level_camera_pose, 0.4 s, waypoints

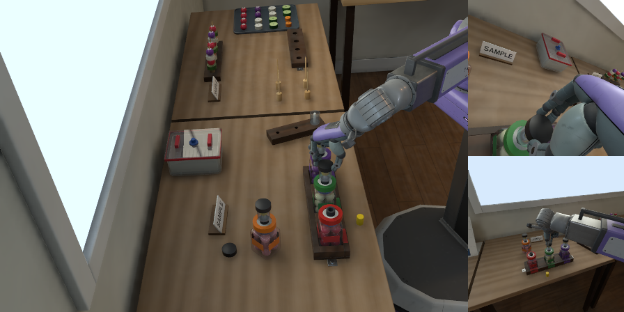R 155 892 1026, -1 100 -1, -79 0 61, 31, tips 16 20 121, 24 66 123, 6 66 123, -8 28 64, -17 31 56. Base. Camera 1071, -5 64 77, 100 9 0
R539723507499600499421500561031t500500500i500500500m500500500r500500500l500500500 B500500500

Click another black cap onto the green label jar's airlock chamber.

R539723507499600499421500561035t500497500i500502500m500502500r500500501l500500501
